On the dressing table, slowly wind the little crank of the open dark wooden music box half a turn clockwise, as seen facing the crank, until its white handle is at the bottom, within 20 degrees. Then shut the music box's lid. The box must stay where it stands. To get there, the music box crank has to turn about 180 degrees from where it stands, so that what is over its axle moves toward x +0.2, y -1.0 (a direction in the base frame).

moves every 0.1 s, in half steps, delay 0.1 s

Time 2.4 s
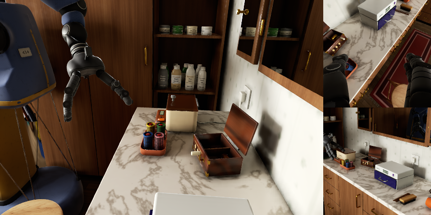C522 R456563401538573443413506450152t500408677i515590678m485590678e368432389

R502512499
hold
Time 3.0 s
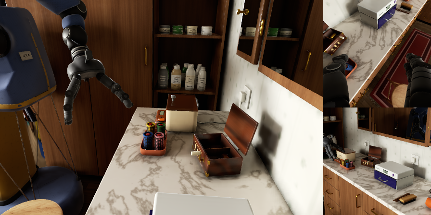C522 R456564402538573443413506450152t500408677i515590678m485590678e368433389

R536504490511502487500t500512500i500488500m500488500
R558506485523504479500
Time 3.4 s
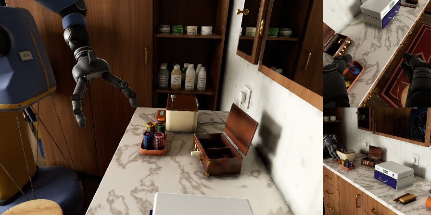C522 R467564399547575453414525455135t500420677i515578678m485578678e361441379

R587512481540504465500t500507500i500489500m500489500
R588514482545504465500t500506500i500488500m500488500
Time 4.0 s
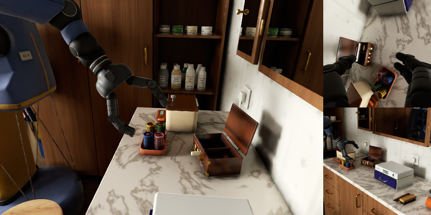C522 R495568395569571484428567484101t500433677i515557678m485557678e348472355

R587532485550502475500t500509500i500495500m500495500
R582536488549500481500t500509500i500496500m500496500
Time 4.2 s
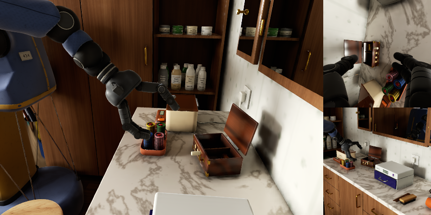C522 R504571394575566495434575498094t500438677i515554678m485554678e348480351

R576536489543498484500t500510500
R556532490530498488500t500501500i500497500m500497500
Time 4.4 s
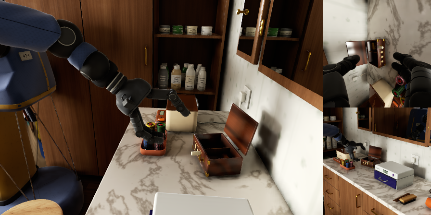C522 R512574393578562506438577510085t500444677i515552678m485552678e350486350

R538524495516500492500t500508500i500490500m500490500
R520514499t500501500i500499500m500499500
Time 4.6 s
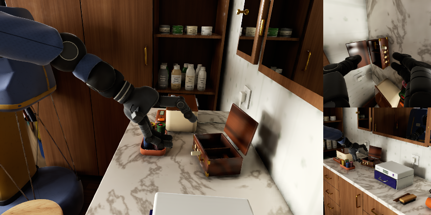C522 R516576393580560509440578515082t500445677i515549678m485549678e352488350

Rt500510499i500494499m500494499
Rt500500499i500504500m500504500
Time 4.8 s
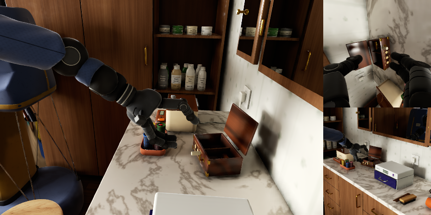C522 R517576393580559509440579515076t500449677i515547678m485547678e352489350

Rt500499500
hold
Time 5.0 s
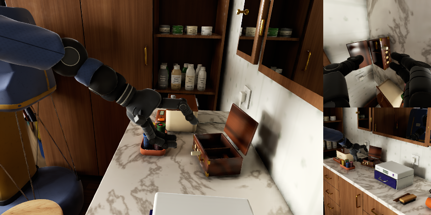C522 R517576393580559510441579515076t500450676i515548678m485548678e352489350

hold
R504508498
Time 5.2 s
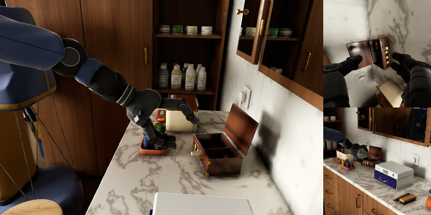C522 R517576393580559510441579515079t500448677i515550678m485550678e352489350

R504510498i500501500m500501500
R505510497
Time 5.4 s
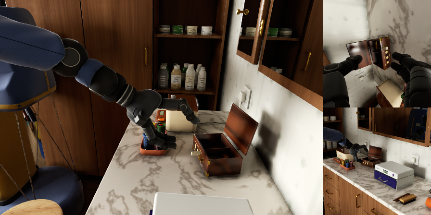C522 R517577393580559510441579515079t500448677i515550678m485550678e353489350

hold
hold
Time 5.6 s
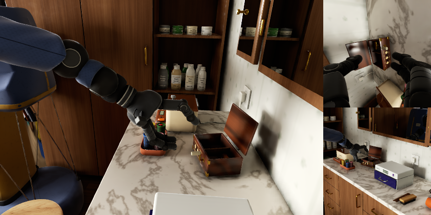C522 R517577393580559510441579515080t500448677i515550678m485550678e353489350

hold
R517512507
R533522514501498502500
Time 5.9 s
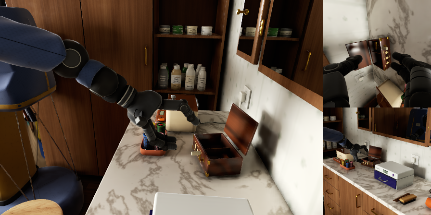C522 R517577393580559510441579515080t500448677i515550678m485550678e354489351

R547528520
R552526520502498499500e543496518
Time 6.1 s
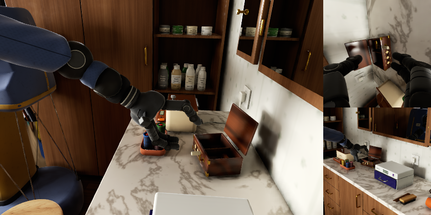C522 R522579395580559511440578515080t500448677i515550678m485550678e361487353

R547520516e537500514
R536514508e527496513
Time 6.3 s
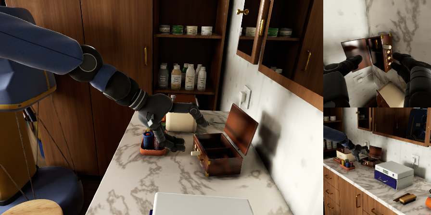C522 R527582398580559511440579515080t500448677i515550678m485550678e366488355

R529506503500500500500e517490511
R525504500e511494508
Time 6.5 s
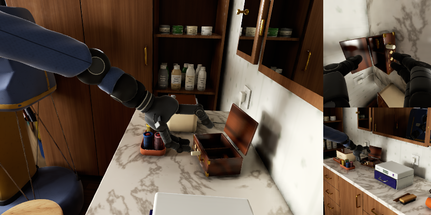C522 R530582398580559511440579515080t500448677i515550678m485550678e369487357

R519502492
R511502487
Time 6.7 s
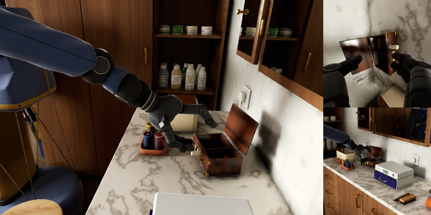C522 R533582398580559511440579515080t500448677i515550678m485550678e371487357

R506500486
R505500484
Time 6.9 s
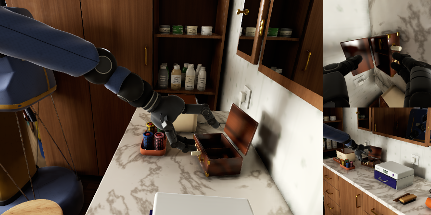C522 R533582397580559511440579515080t500448677i515550678m485550678e371487357

R505502484
R504504482
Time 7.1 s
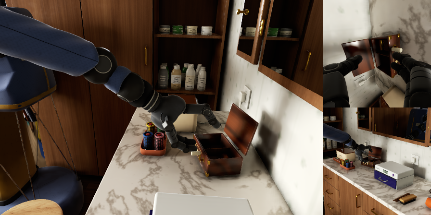C522 R534581396580559511440579515080t500448677i515551678m485550678e370487357

R504506482
R504508482
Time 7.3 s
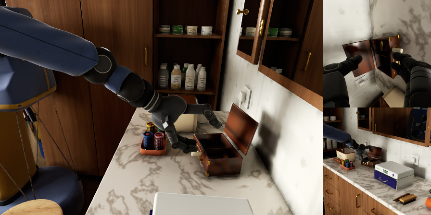C522 R534581394580559511440579515080t500448677i515551678m485550678e370487357

R504510482
R504510482
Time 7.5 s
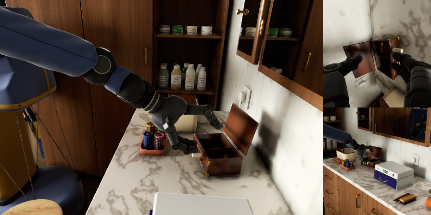C522 R534581393580559512440579515080t500448677i515551678m485550678e370487357

R504510482
R504512482
